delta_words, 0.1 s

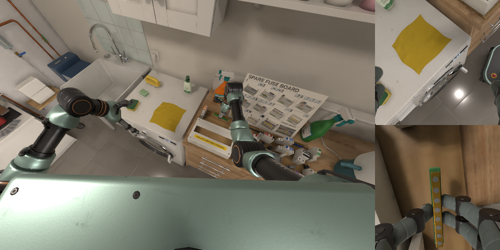R 224 684 452, 0 100 2, 54 -1 84, 5, tips 0 -12 144, 12 11 146, -12 11 146. L -258 503 324, 33 88 34, 29 25 -92, 126, tips 0 75 145, 12 -74 147, -12 -74 147. Base. Camera 760, 0 87 49, 100 0 0

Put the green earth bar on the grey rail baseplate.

R right 16 up 34 near 39 ccw 1 close 5t500529482i500476487m500476487 L right 0 B500500500
